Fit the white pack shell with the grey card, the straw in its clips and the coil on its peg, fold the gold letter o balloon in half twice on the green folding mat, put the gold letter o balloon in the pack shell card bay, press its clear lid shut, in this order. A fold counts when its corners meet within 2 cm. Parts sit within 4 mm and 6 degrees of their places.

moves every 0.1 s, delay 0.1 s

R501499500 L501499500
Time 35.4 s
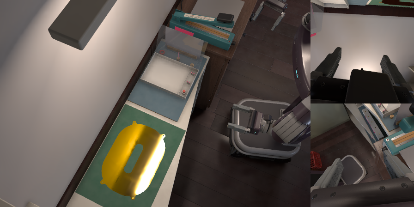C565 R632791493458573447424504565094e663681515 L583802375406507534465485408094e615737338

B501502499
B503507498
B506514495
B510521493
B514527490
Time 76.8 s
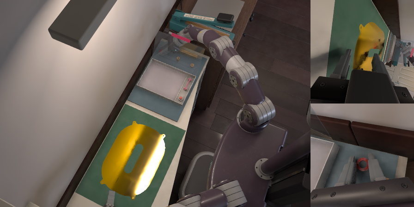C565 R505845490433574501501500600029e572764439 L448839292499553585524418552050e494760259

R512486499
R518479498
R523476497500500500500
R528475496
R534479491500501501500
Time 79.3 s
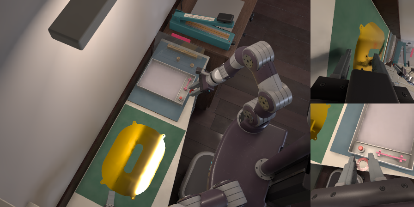C565 R538831417437577495498504600029e589722400 L448839292499553585524418552050e494760259

R481511496504498504500
R490506498502499503500
hold
hold
hold
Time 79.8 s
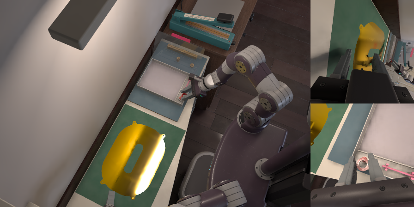C565 R533835416433575497496501600029e586727399 L448839292499553585524418552050e494760259

R498500501501500500500
R495502501
R493504501
R492505501
R495507501500501501500
R498508501
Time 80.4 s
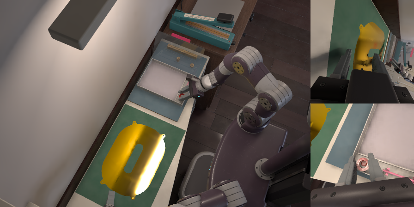C565 R529837416434575497496500600029e583729400 L448839292499553585524418552050e494760259

R500508501
R501508500
R501506500
R502503500
R502501500
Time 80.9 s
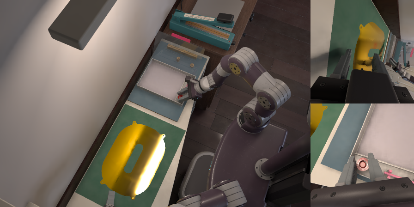C565 R528841416433574498496500600029e582733402 L448839292499553585524418552050e494760259

hold
hold
hold
R501499501500500500510
R501497501500500500505
R501491500
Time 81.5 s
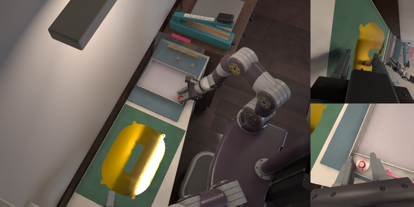C565 R529841417433574498496500600034e582733402 L448839292499553585524418552050e494760259

R501485500
R501484500
R501485500
R500491500
hold
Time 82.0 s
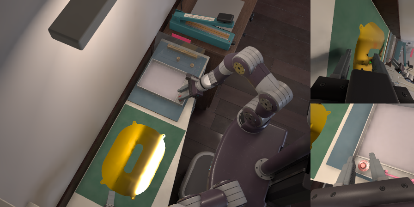C565 R529834416433574498497500600034e585727398 L448839292499553585524418552050e494760259

hold
hold
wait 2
R496497493500497500526 L501501503500500500476
R488495483500493500500 L500502505
R478493471500489499500 L500501504
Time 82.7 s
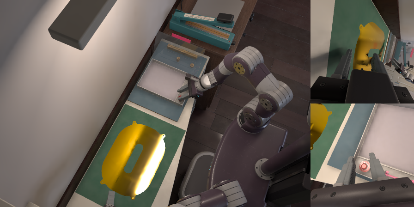C565 R527833414433574496493500600057e583726397 L448840293499553585524418552026e493761260

R470492459500485499500
R466490453500482500500
R465489451499481500500
R464490450499481499500
R465491451500481499500
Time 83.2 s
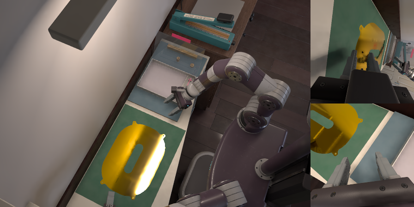C565 R509829390439576477464500593060e572724388 L447840294499553585524418552026e493761260

R465493451500482500500
R466496452499484500500
R467499452499484500500
R467502453500485500500
R467504453500486500500
